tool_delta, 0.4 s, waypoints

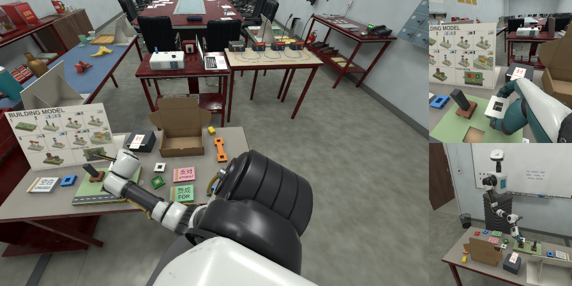R -437 614 413, -62 78 -4, -6 1 100, 44, tips 15 17 124, 24 76 126, 7 76 125, -10 43 56, -22 42 51. Base. Head -65 48. Camera 729, 0 74 67, 100 0 0

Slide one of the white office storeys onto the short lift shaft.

R479500526499500501485t502524494i499488498m499488497r500499500l501499501 B500500500
